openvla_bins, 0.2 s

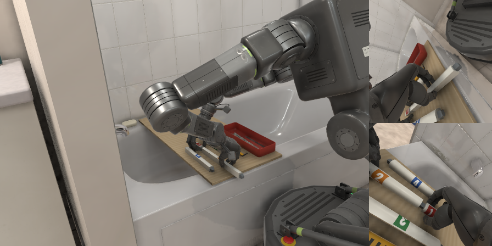R 66 98 1326, 8 91 40, -84 28 -46, 30, tips 15 25 125, 24 69 125, 6 69 125, -10 40 66, -21 39 60. L 161 153 1174, -11 74 66, -85 27 -44, 15, tips 15 -30 124, 23 -61 126, 6 -59 124, -10 -43 56, -22 -42 51. Base. Camera 660, -8 -91 -41

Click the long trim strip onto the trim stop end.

128 128 128 128 128 128 78 128 128 128 128 128 128 128 128 128 128 128 128 128 128 128 126 127 132 128 128 128 1 128 128 128 128 128 128 128 128 128 128 128 128 128 128 128 128 128 128
